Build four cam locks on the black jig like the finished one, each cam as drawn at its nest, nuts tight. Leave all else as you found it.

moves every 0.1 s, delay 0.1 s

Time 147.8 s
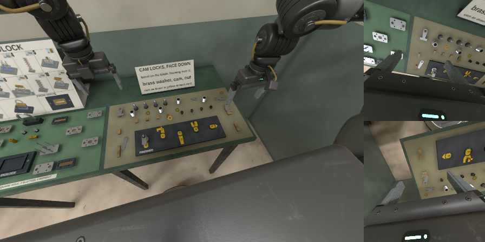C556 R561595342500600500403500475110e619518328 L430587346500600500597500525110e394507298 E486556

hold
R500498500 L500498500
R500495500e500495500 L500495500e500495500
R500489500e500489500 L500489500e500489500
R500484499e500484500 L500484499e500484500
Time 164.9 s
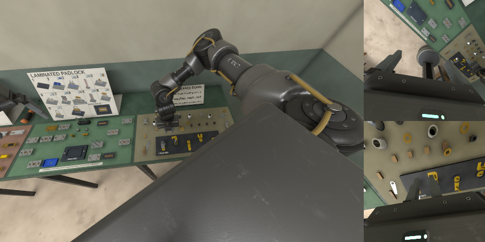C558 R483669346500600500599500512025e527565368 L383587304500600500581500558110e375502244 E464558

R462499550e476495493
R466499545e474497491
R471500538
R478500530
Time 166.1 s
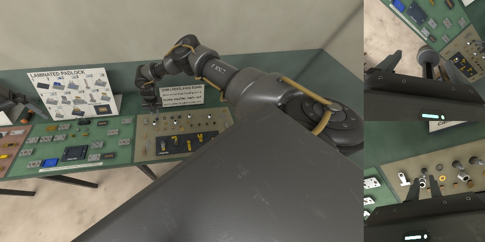C558 R461671374500600500599500512025e509566361 L383587304500600500581500558110e375502244 E464558

R500512501
R500517501
R500519501
R500517500
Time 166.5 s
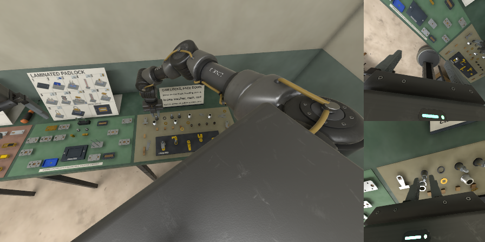C558 R461678375500600500599500511025e507571359 L383587304500600500581500558110e375502244 E464558

R500513500
R500508500
R500505500
R500502500
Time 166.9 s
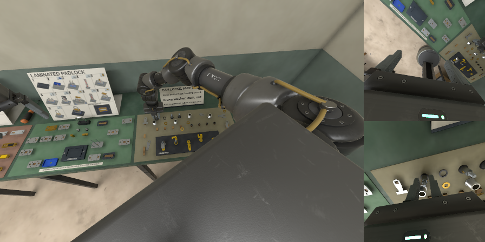C558 R461682375500600500599500511025e506574357 L383587304500600500581500558110e375502244 E464558

hold
R500500500500500500475
hold
hold
hold
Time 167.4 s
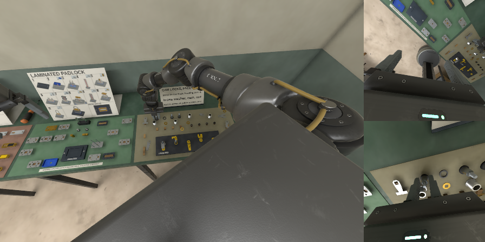C558 R461682375500600500599500512014e506574357 L383587304500600500581500558110e375502244 E464558

hold
hold
R500493499
R500485499
R500475500
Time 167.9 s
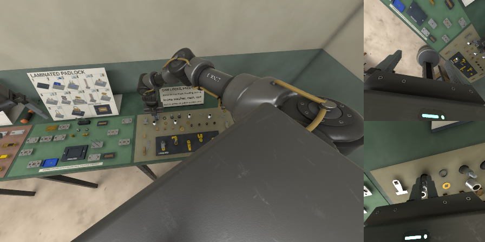C558 R461681375500600500599500511014e507574357 L383587304500600500581500558110e375502244 E464558

R502469500
R506469496
R512475490
R521486483
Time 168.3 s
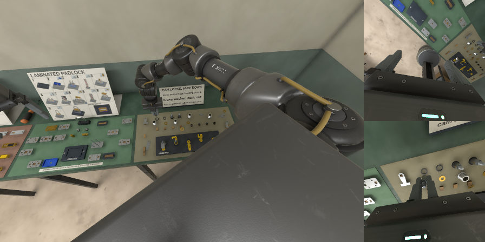C558 R462668374500600500599500512014e513563363 L383587304500600500581500558110e375502244 E464558

R528495477e528492513
R536499471e533494513
R542500466e536495512
R545500463
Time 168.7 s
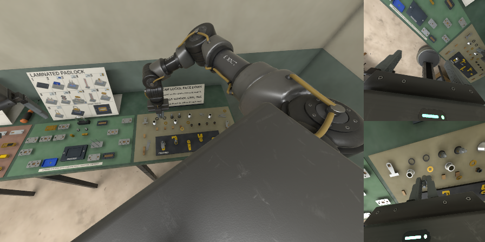C558 R473665365500600501599500512014e523560368 L383586304500600500581500558110e375502244 E464558

R546500462
R546500462
R545501464
R540501467e522505502
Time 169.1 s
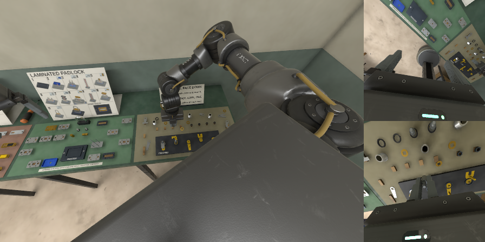C558 R492665349500600501599500511014e537560371 L383586304500600500581500558110e375502244 E464558

R535500471e517503501
R529502476e514506500
R523507480e510510499
R516516487
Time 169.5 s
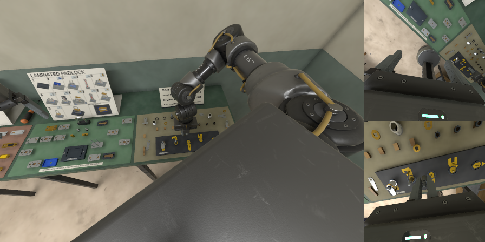C558 R508666337500600500599500511014e546563372 L383587304500600500581500558110e375502244 E464558

R508522494
R503520498
R501514499
R500507500
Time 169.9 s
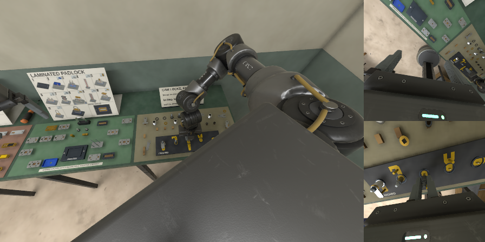C558 R512674333500600500599500511014e548570370 L383587304500600500581500558110e375502244 E464558

hold
hold
hold
R500501500
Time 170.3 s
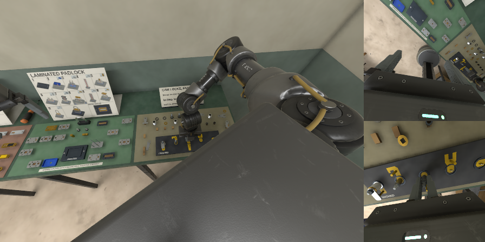C558 R512676333500600500599500512014e548571370 L383587304500600500581500558110e375502244 E464558

R500503500
R500504499
R500503499
R500503500
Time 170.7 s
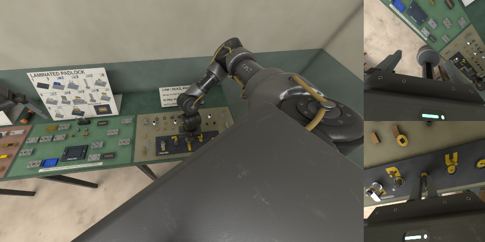C558 R512677333500600500599500511014e548572370 L383587304500600500581500558110e375502244 E464558

R500502500
R500501500
hold
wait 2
R500502500
